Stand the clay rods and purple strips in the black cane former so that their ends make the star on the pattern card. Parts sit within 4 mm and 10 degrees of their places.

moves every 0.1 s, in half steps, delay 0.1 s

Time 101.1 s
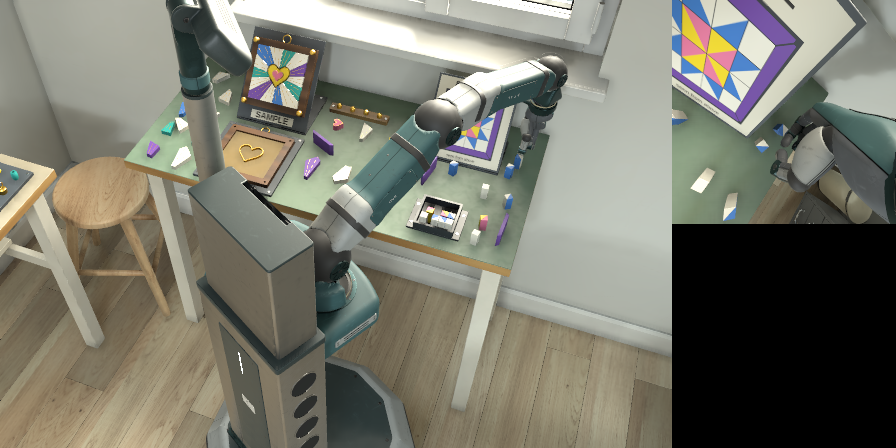C547 R614808592475581447537558573000t518536606i519556607m506543574e552740540

R507508522t500500501i499502501m500500501
hold
R500502502
hold
hold
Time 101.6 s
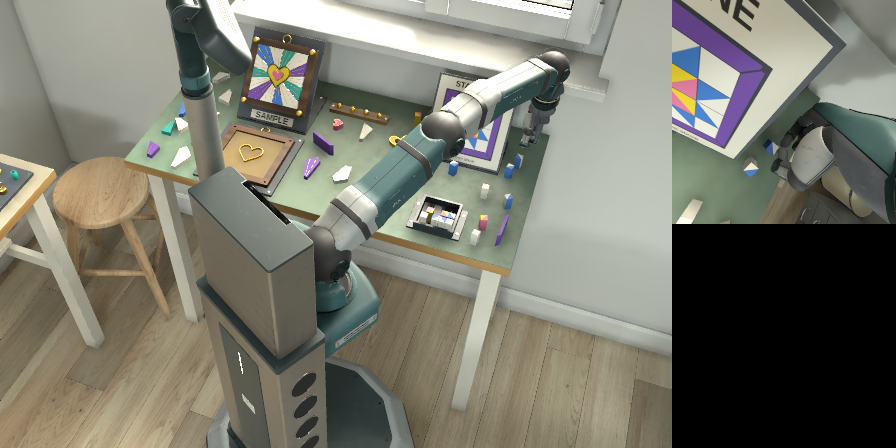C547 R616810598472582450542557570000t518538606i519556608m506544574e554750544

R500500500500502500500t501498506m499496495
Rt500500508m499498493
Rt500498508m499499493
Rt499494507m500499494
Rt498492506
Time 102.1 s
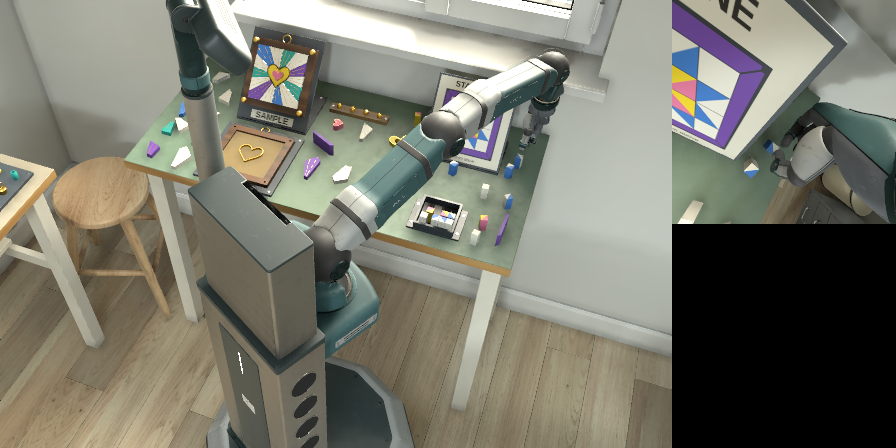C547 R616810598472582450543557570000t518535615i519556608m505541567e554750544

Rt498493505
Rt499496504
Rt499497503
Rt500498502
Rt500498501
Rt500498501
hold
Rt501499500
R500506500t501499500
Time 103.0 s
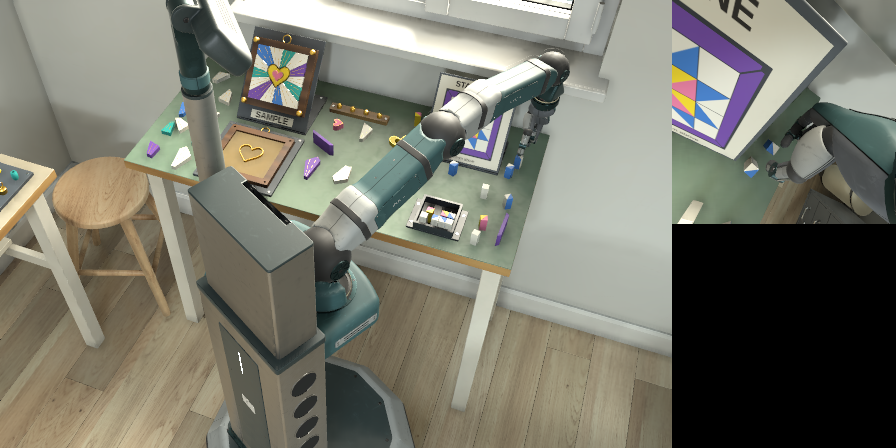C547 R616810598472582450543557570009t516524623i519556608m506540564e554750544

R500516500
R500526500t501500500
R500532498
R499528498
R499520496t501500500
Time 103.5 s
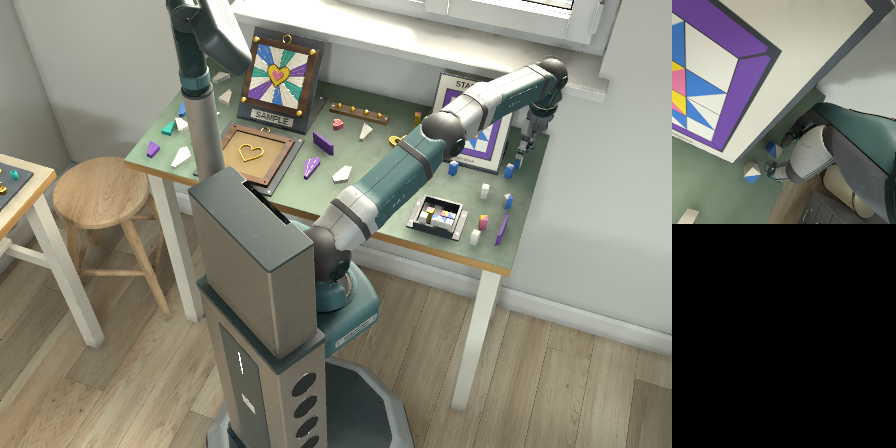C547 R616816598471582450543557570010t517524623i519556608m506540564e554750544

hold
R499502498
hold
hold
R500500500
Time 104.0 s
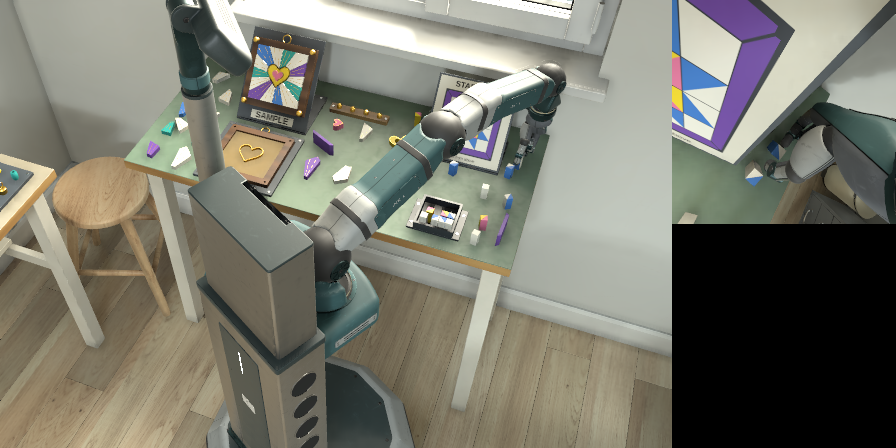C547 R615818598472582450543557570010t518523623i519556608m506540564e554749544

hold
Rt500497500
Rt500507499
hold
hold
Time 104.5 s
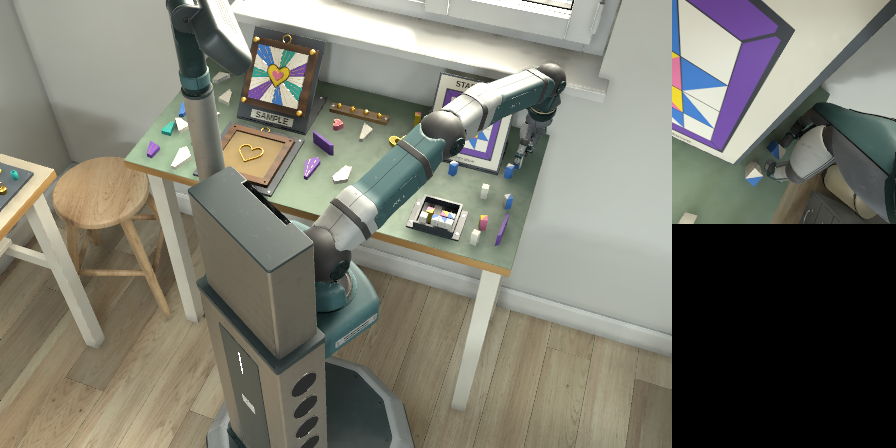C547 R615818598472582450543557570007t518526623i519556608m506540564e554749544

Rt501507499
Rt502507499
Rt502507499
Rt502507499
Rt502507499
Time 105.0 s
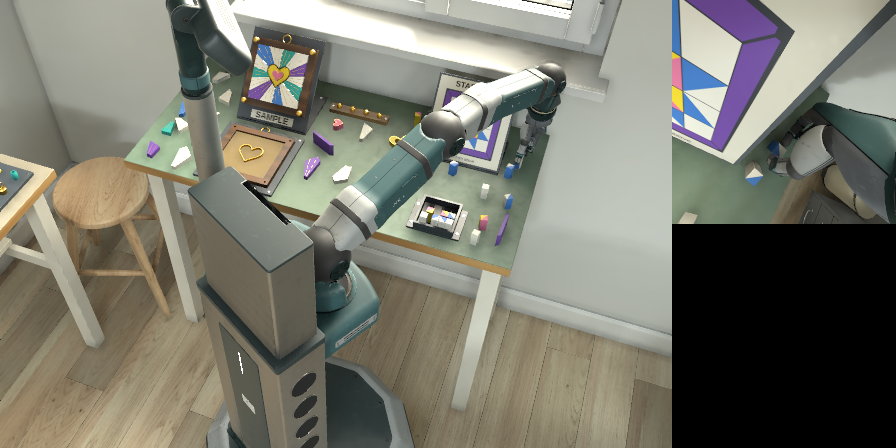C547 R615817598472582450543557570002t519532623i518558608m506540564e554749544

hold
Rt502507499
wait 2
R500498500
R500492500
R500478500
R499462498
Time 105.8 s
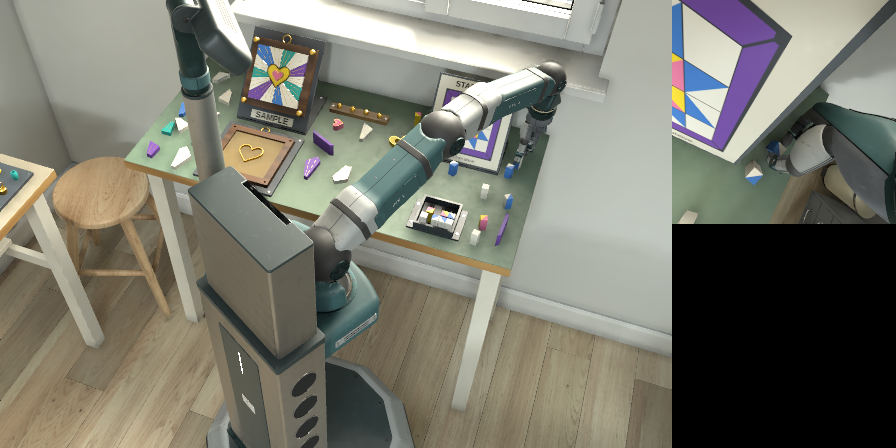C547 R615816598471582450543557570001t520534624i518559609m506540564e554749543

R494450490
R489446479500502500500
R475452459
R461466439500504500500
R446482417500504500500
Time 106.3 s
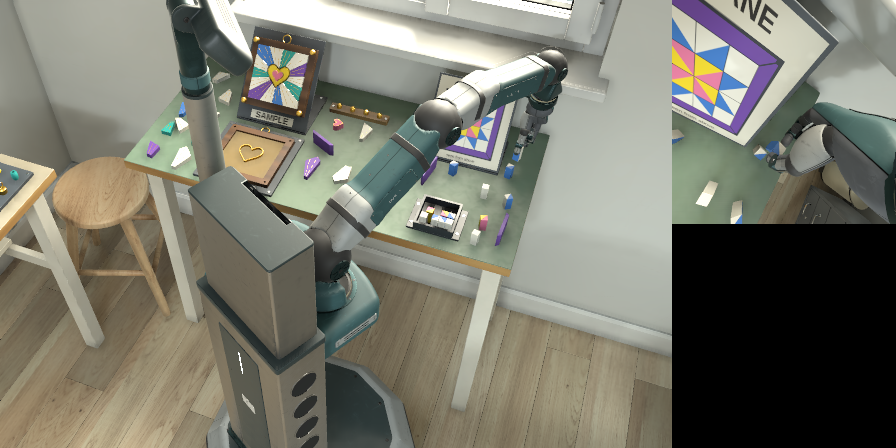C547 R610804590471582451544557570001t520534624i518559609m506540564e548733537

R437494406
R427498410498488500500
R424500426498470501500
R419500445496446501500
R413500460496424501500
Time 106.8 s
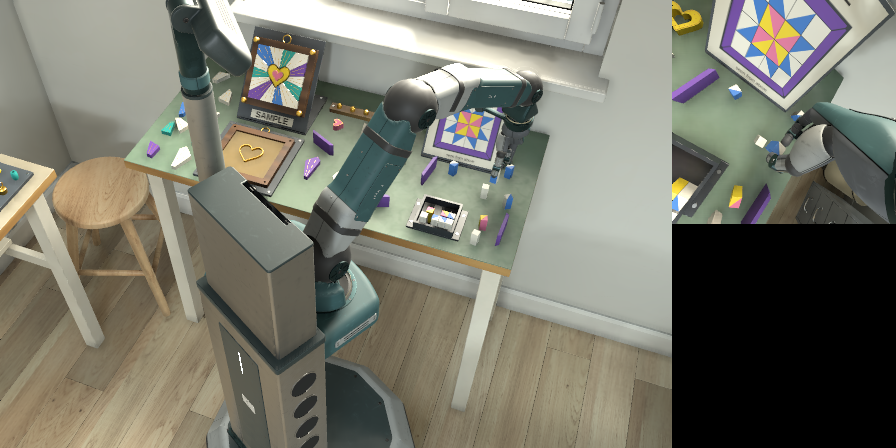C547 R594803570478582447535557574001t520534624i518559609m506540564e535714524

R407500469496410499500
R406502473496404499500
R404502472496400501500
R402502470496398501500
R403502468496400501500
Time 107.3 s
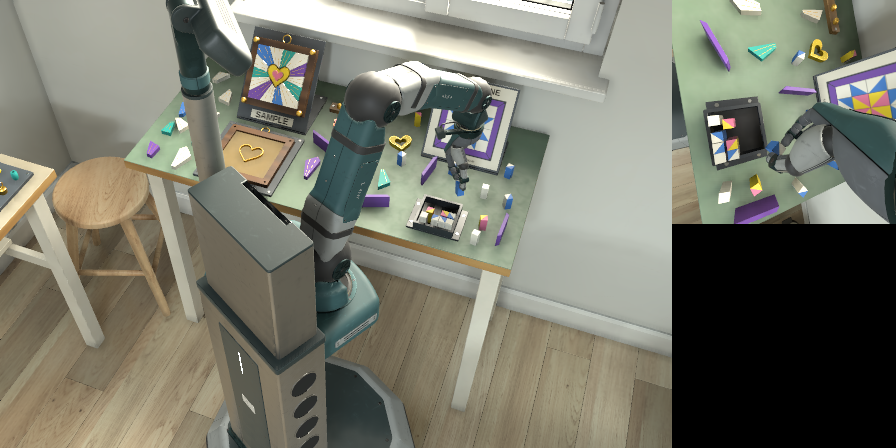C547 R569804561531580449463559572001t520534624i518559609m506540564e514701512

R409502467496404501500
R421502470496416501500
R436502474498432501500
R459504484498454501500
R478504490498472501500
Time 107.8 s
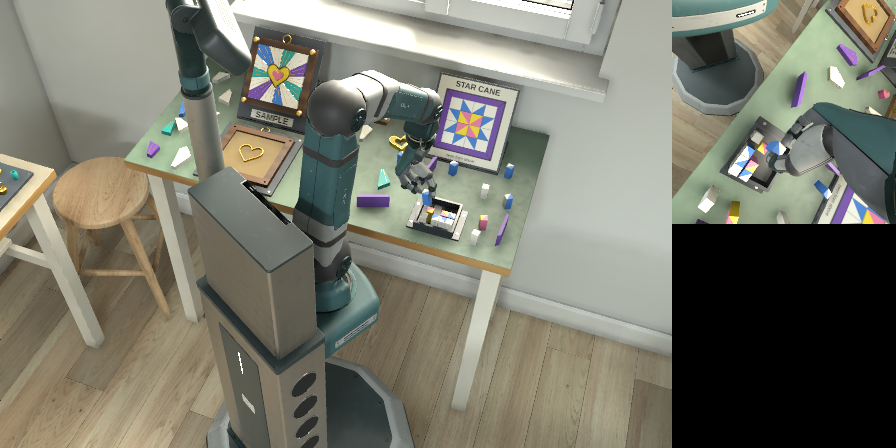C547 R552804555556580477428561534001t520534624i518559609m506540564e502697502

R490502498
R496500499
hold
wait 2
R500502500500498500500
R500508500
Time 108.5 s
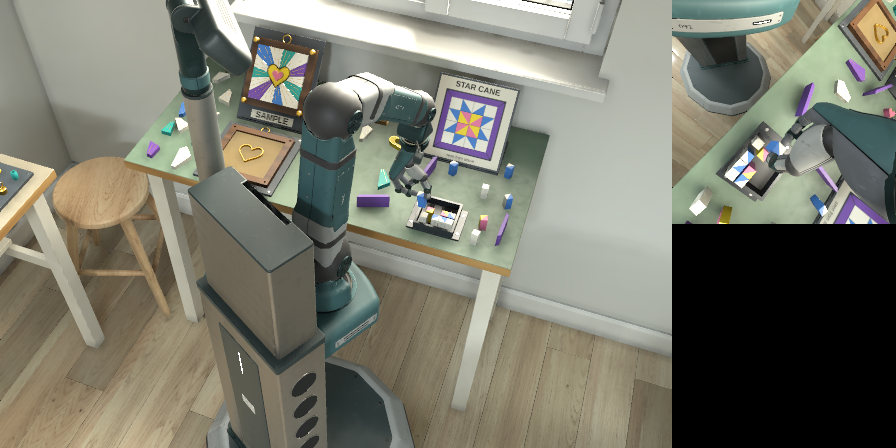C547 R550805555557580480425560528001t520534624i518559609m506540564e500697500

R500518498500498500500
R500524498502498499500
R505522497
R507516498
R511512497
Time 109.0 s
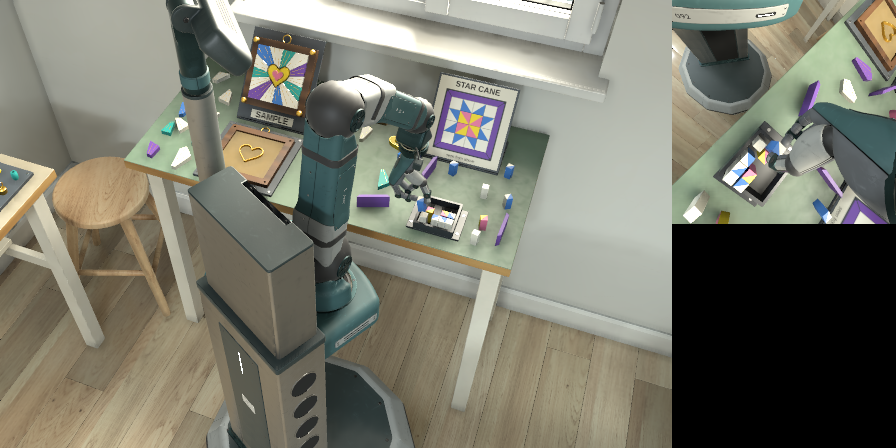C547 R551809555558579482425561527001t520534624i518559609m506540564e502697502

R514512495
R518510494
R518508494
R514504495
R507502496
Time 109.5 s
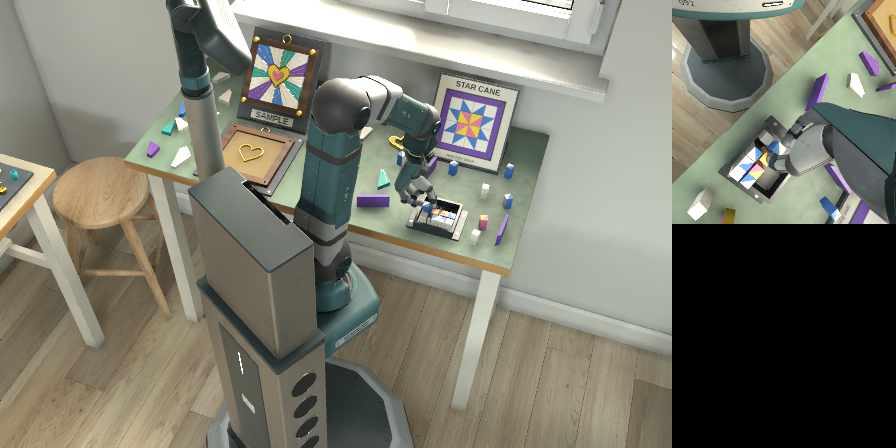C547 R554812553558579482425561527001t520534624i518559609m506540564e504698504

R500500500
R491500504
R486500507
R484502506
R489508503
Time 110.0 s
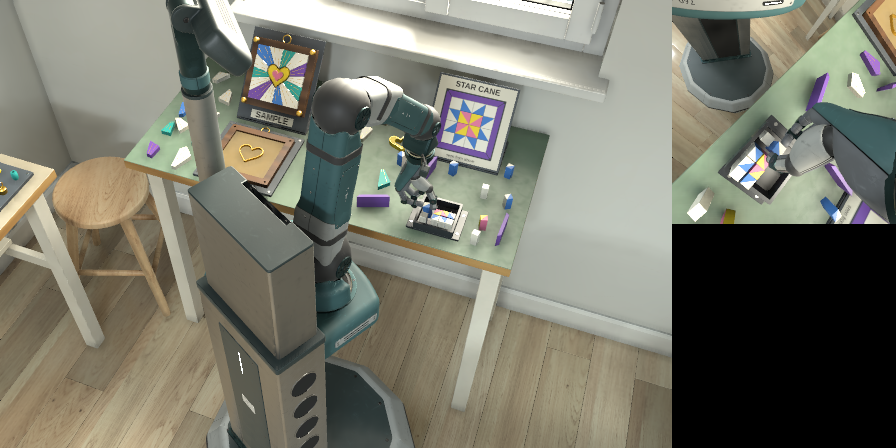C547 R553812554558579482425561527001t520534624i518559609m506540564e503698504

R496514501
R500514500
R500512500
R500508500
R500504500
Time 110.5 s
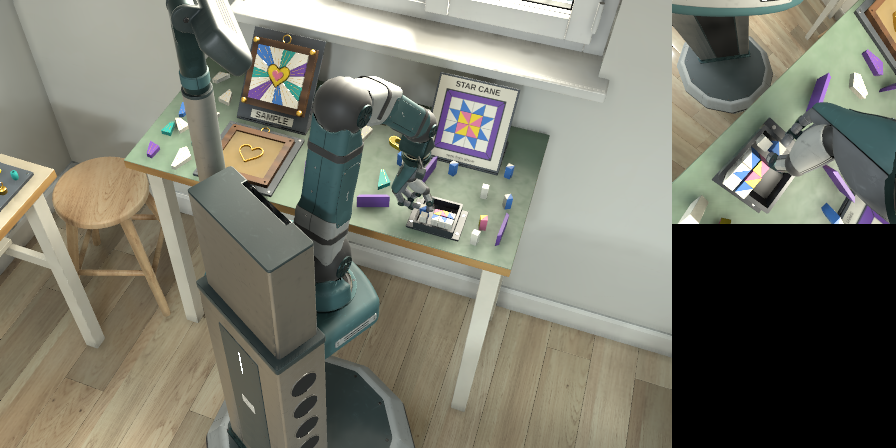C547 R552815554558579482425561527001t520534624i518559609m506540564e505698505

hold
hold
hold
Rt499497500
hold
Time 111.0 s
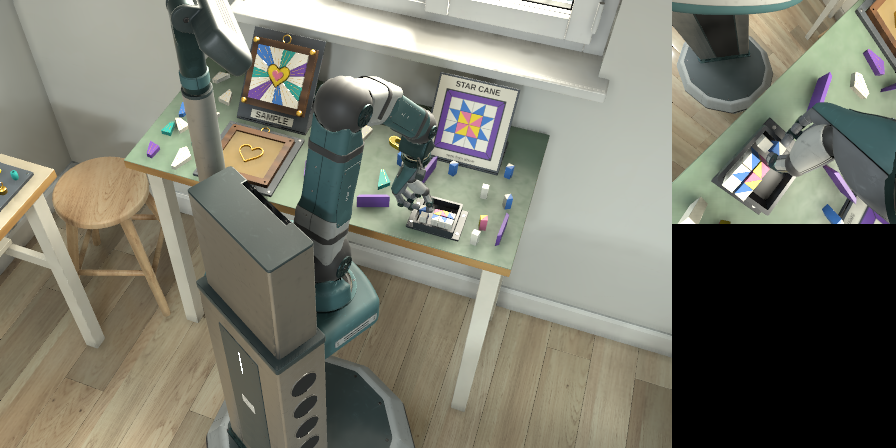C547 R552815554558579482425561527001t520533624i518559609m506540564e505698505

hold
Rt500499500
Rt500499500
Rt499499500
Rt498499500
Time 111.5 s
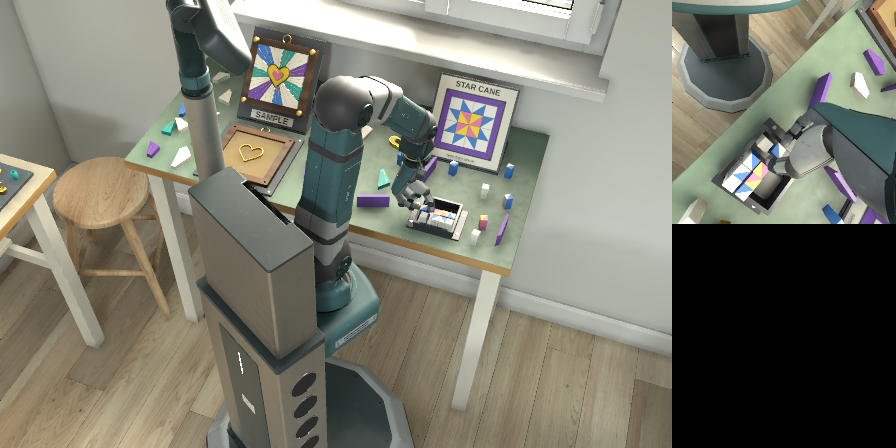C547 R552815554558579482425561527004t520530624i518557608m506540564e505698505

hold
hold
R500498500t499500500
R498494500
R498484501498500501500
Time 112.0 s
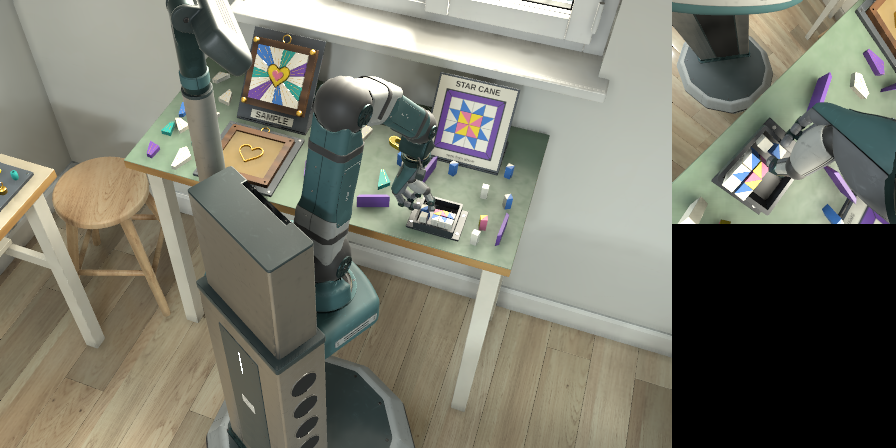C547 R552815554558579482425561527004t518529624i518557608m506540564e505698505

R497474503498498501500
R495468513498490501500
R491466529498478501500
R484472556498458500500
R478484579500442500500
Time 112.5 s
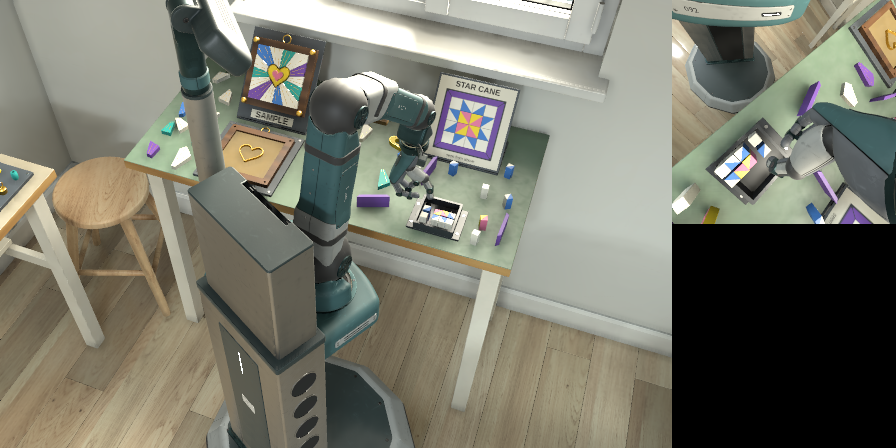C547 R550807561559580490421560513004t517529624i518557608m506540564e503698504

R472496596500428500500
R470504606500420500500
R471506608500418500500
R474508605500420500500
R478510589500432500500
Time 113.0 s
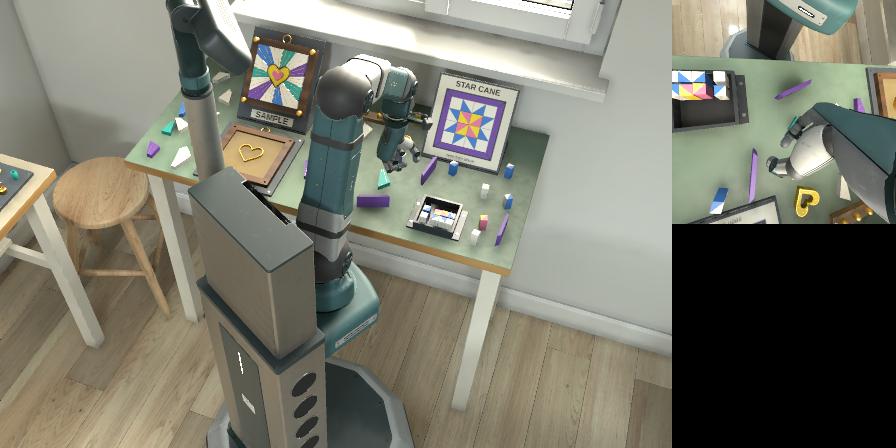C547 R543807586554580526428560464004t517529624i518557608m506540564e505701515

R483512568502450500500
R490512541502468499500
R495510519502484499500
R499506506
R500502502500498500500
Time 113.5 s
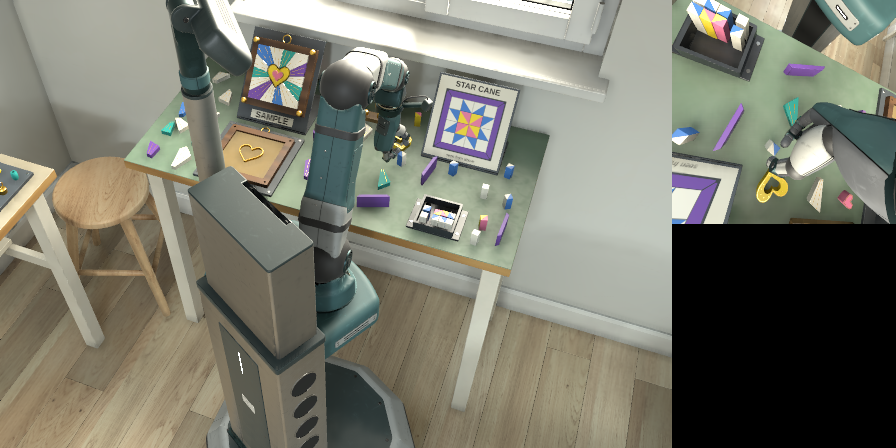C547 R540810600542580543444560443004t517529624i518557608m506540564e506704525

hold
hold
Rt500497500
hold
Rt500497500
Rt500497500
Rt500497500
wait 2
Rt500499500
hold
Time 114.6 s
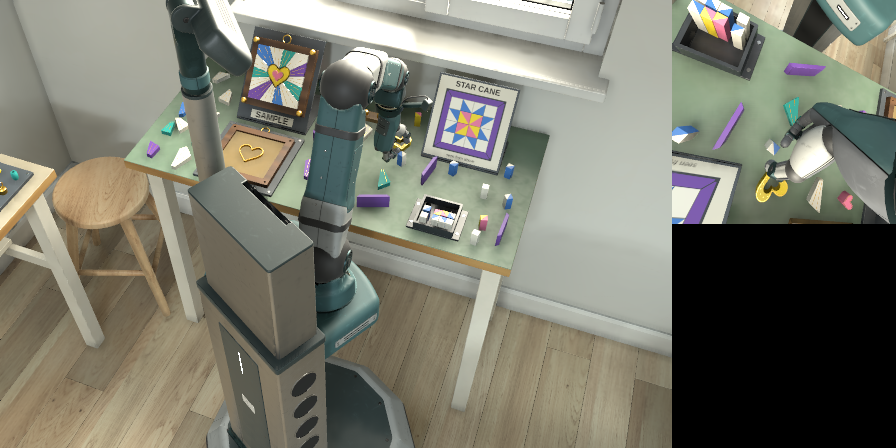C547 R540810600542580543444560443010t517524624i518557608m506540564e506704526

hold
R500508500
R500516500
R500526500
R500532500
R502528500
R503518503
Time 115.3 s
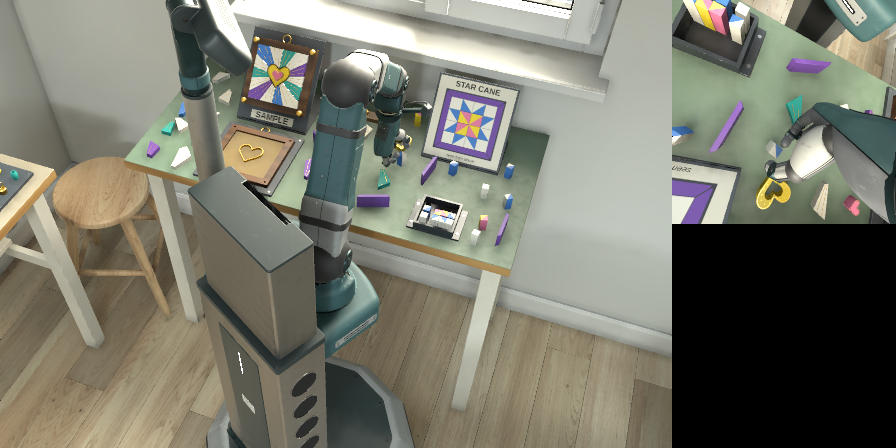C547 R540816600542580543444560443010t517523624i518557608m506540564e508706529

R503508503
hold
R502500500
hold
hold
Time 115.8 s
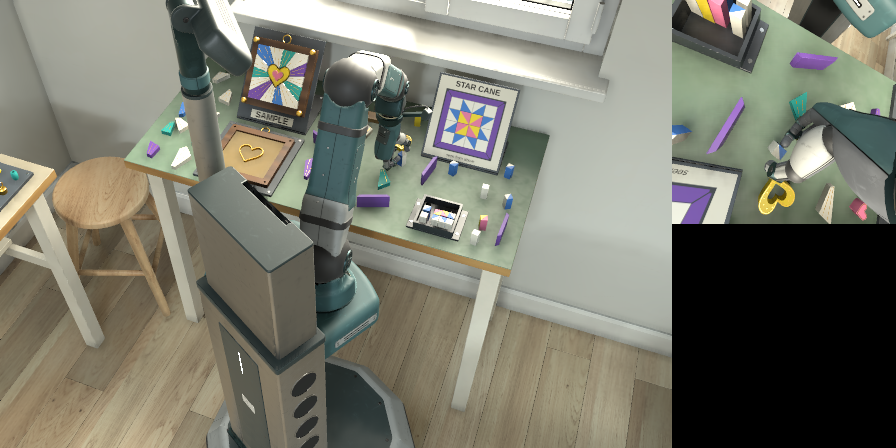C547 R540818601542580543444560443010t517523624i518557608m506540564e508707530

hold
Rt500501500
Rt500507499
hold
Rt500507499
Rt500507499
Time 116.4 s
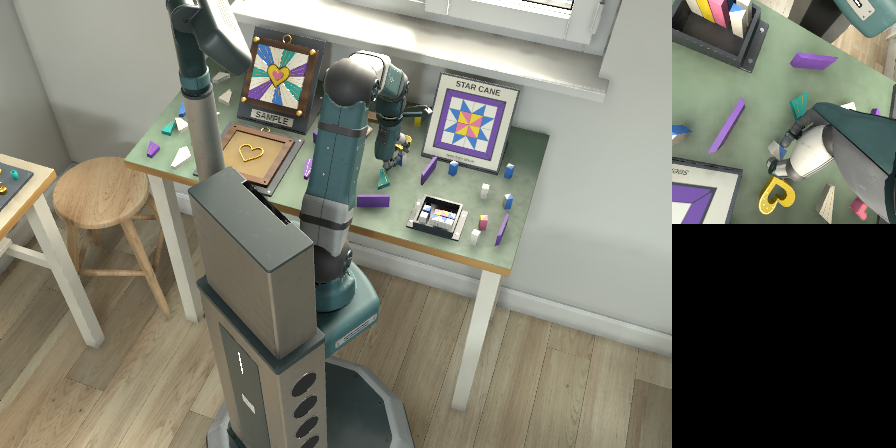C547 R540818601542580543444560443004t517529623i518557608m506540564e508707530

Rt502507499
Rt502507499
Rt502507499
hold
Rt502507499
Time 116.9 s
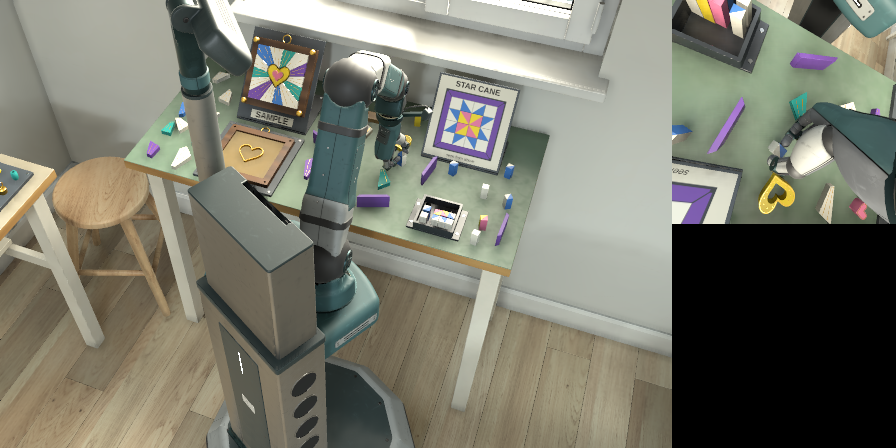C547 R540818601542580543444560443002t518532623i518558608m506540564e508707530

hold
hold
R500498500
R500494500
R500480500
R500464500
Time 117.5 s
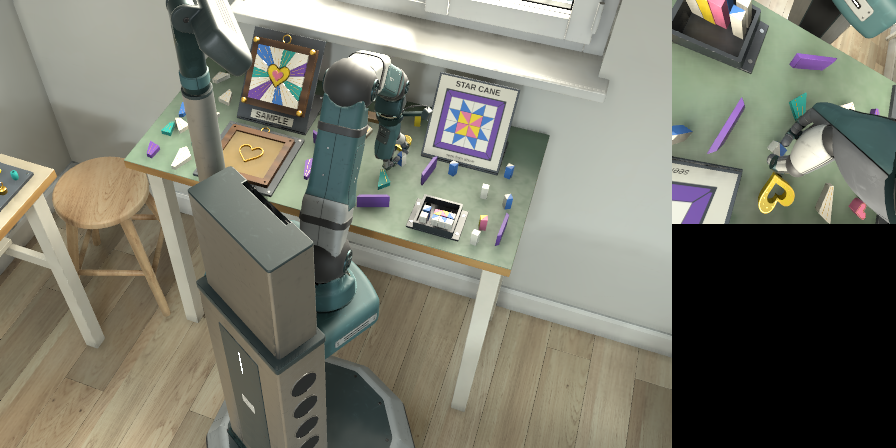C547 R540817601542580543444560443001t519533624i518559609m506540564e508706529

R503452495500504500500
R508448485500510500500
R520454470500524500500
R531466450500538500500
R542482430500552500500
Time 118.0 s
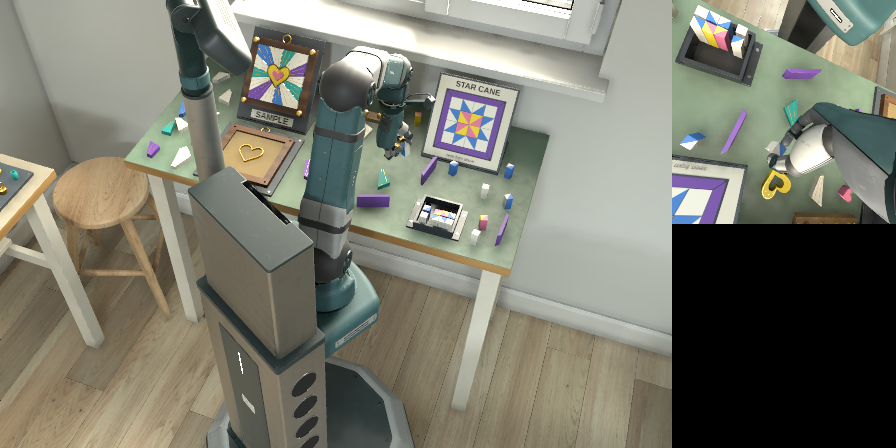C547 R543805596547580538438560450001t519534624i518559609m506540564e506702520

R552492416500562500500
R555498411500568500500
R558502407500570500500
R560502408500570500500
R559502411500568502500
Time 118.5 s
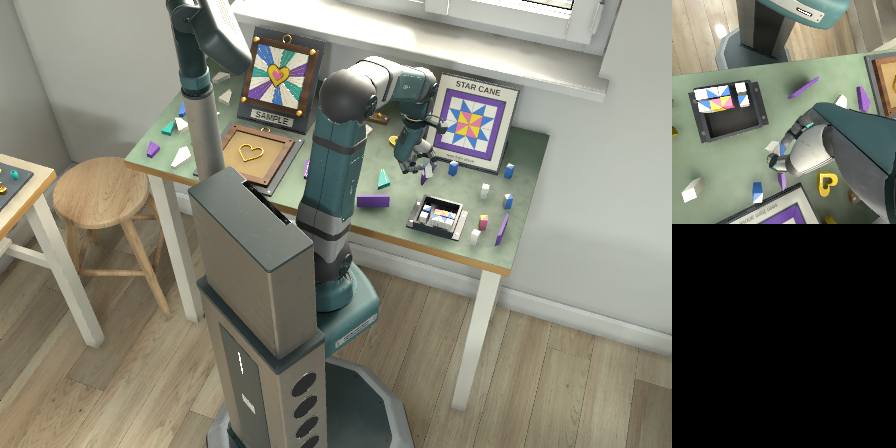C547 R557804572560580507421561492001t519534624i518559609m506540564e507699510

R552502422500560502500
R540502436500548502500
R527502457500532500500
R516502475500518500500
hold
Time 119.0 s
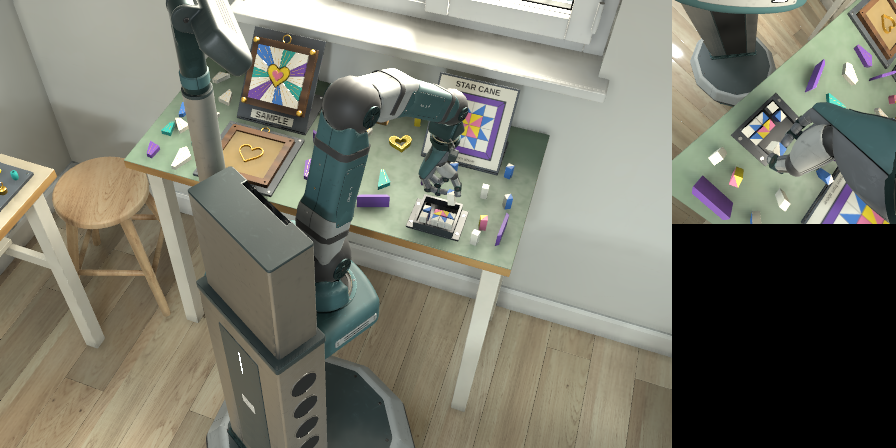C547 R567804555557580482424560525001t519534624i518559609m506540564e508699506

hold
R500500500
hold
hold
R498504500
R498508500500498500500
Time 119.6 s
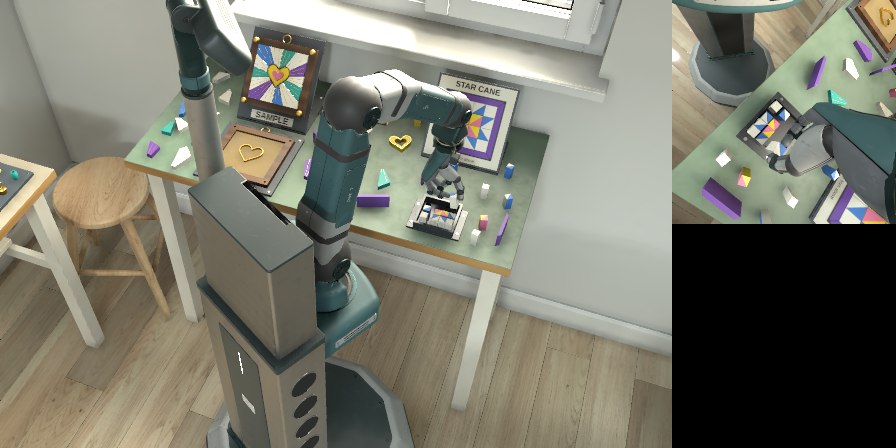C547 R568804554557580480425560527001t519534624i518559609m506540564e508699506

R498514500
R498522501500498500500
R498528501
R500530500
R500530500
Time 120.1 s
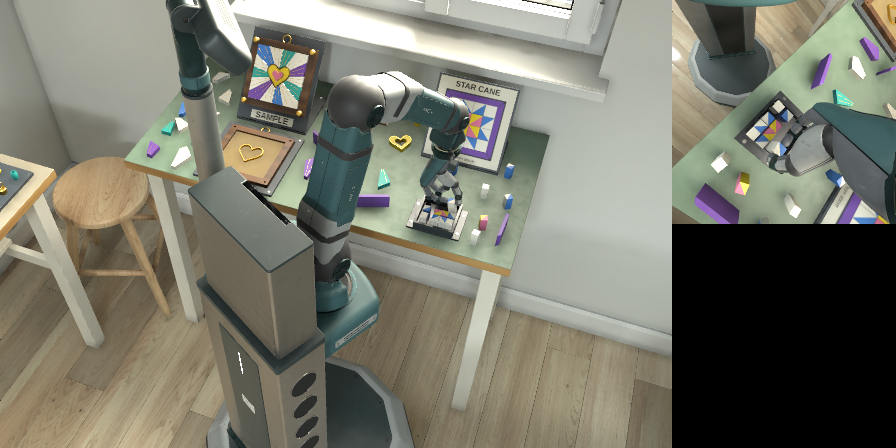C547 R568810554557580480425560526001t519534624i518559609m506540564e511700508

R500528500
R500520500
R500512500
R500506500
hold
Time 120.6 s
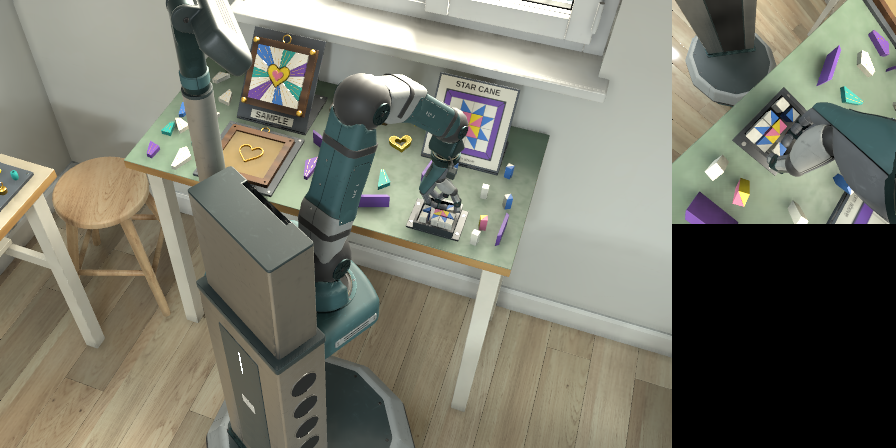C547 R568815554557580480425560526001t519534624i518559609m506540564e513701510

hold
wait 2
Rt503494501i500499500
Rt502493502i500499500
Rt502493502i500501500
Rt500492501i500501500
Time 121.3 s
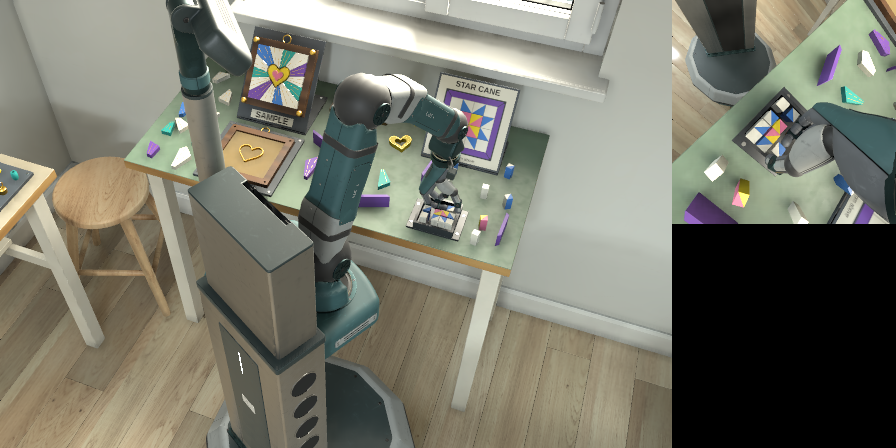C547 R568815554557580481425560526006t521528625i518558609m506540564e513701510

Rt498495500
Rt497496500
Rt497494500
Rt497493500
Rt498493500
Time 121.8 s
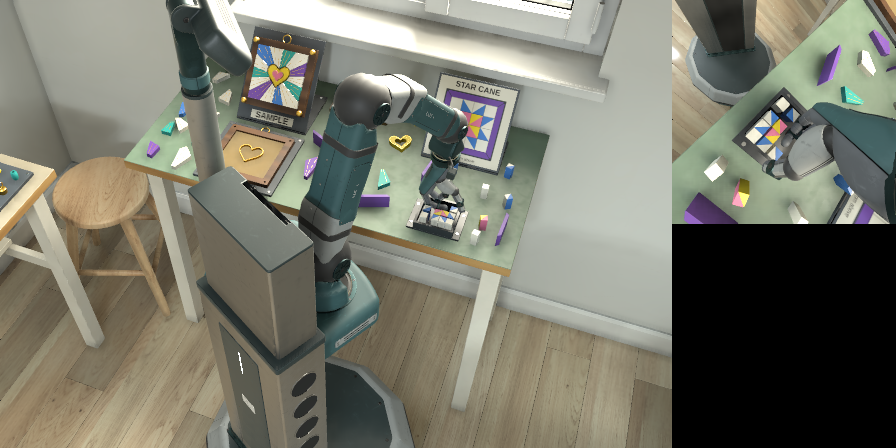C547 R568815554557580481425560526014t519521626i518559609m506540564e513701510

Rt498493500
Rt498493500
Rt499493499
Rt498508499
Rt499509500
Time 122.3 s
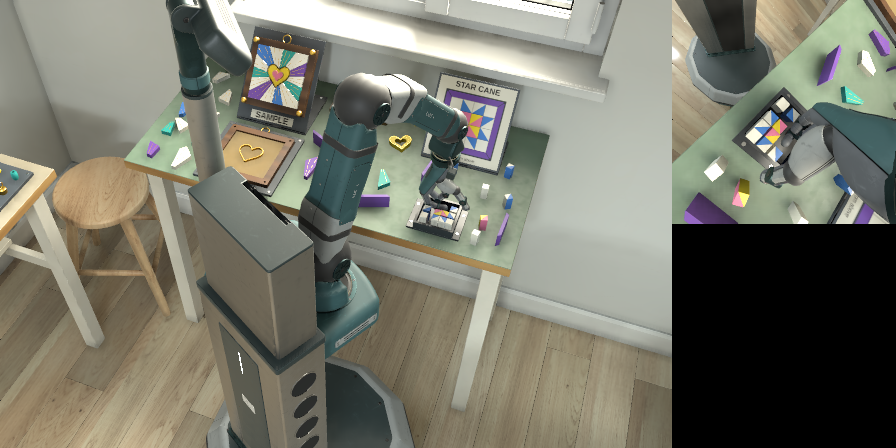C547 R568815554557580481425560526025t516510625i518559609m506540564e513701510

Rt499509500
Rt500506499
Rt500503499
Rt500502500
Rt500501500
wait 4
R500494500
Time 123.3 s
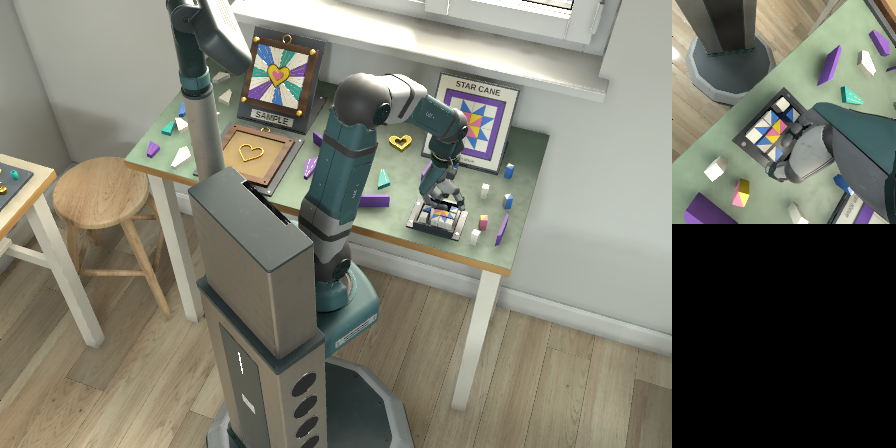C547 R568815554557580481425560526012t515522624i518559609m506540564e513701510

R498484500
R497472503
R494466517502498499500
R488464534503496497500
R479472559505494495500
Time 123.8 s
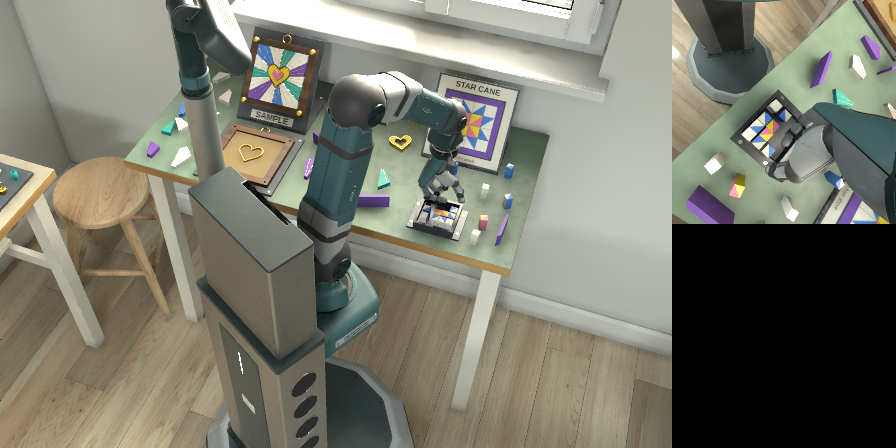C547 R566808557558579482425561526012t515522624i518559609m506540564e510700508

R474484582507492496500
R466496603510490494500
R464502615512490493500
R461504618514488493500
R460504622514488493500
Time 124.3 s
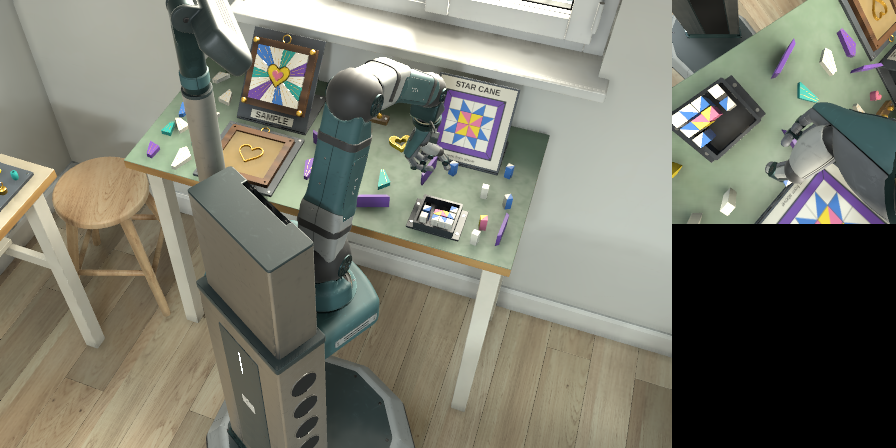C547 R559807584563577494426563525012t515522624i518559609m506540564e510702518

R460504622514488495500
R460504622514488495500
R462504620516488496500
R468504622516490496500
R483504619511492497500
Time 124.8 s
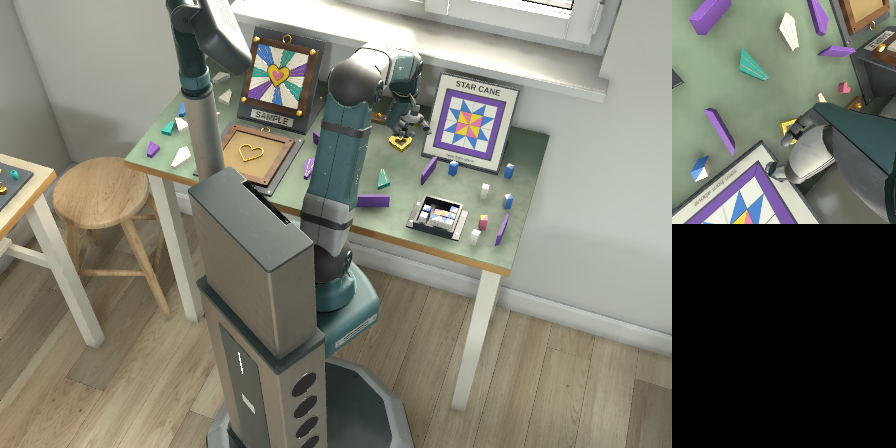C547 R551807613566575508426563525012t515522624i518559609m506540564e510707530

R499506615509494498500
R511508597
R517510574
R514512545
R509510523
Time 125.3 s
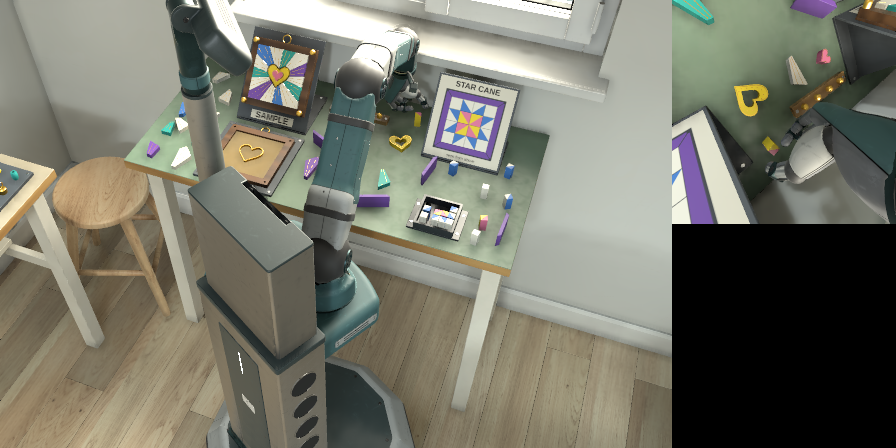C547 R552809637566574513426562525012t515522624i518559609m506540564e513719547

R504504509
hold
hold
hold
hold
R502508499
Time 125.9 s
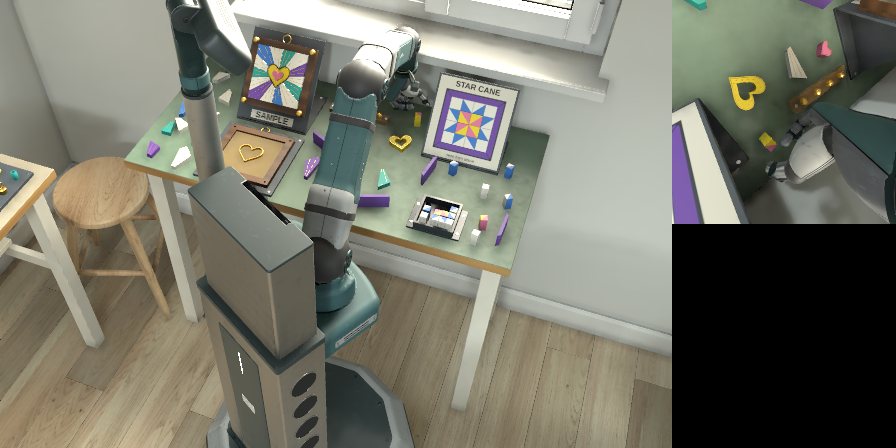C547 R553810639567573514426562525012t515522624i518559609m506540564e514722549

R502516499500502500500
R502528500500504500500
R502532500
R504528501500502500500
R504518499
